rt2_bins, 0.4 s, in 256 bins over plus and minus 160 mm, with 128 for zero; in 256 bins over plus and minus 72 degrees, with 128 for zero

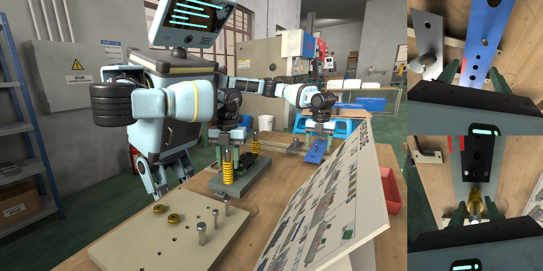R 429 -148 96, 0 0 -100, 94 34 0, 43. L 587 333 37, 0 0 -100, 100 9 0, 72. Base. Camera 784 -653 377, -64 71 -28, 75 66 -6

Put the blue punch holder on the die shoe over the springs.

0 128 128 128 128 128 128 155 128 128 121 128 128 128 88 128 128 128
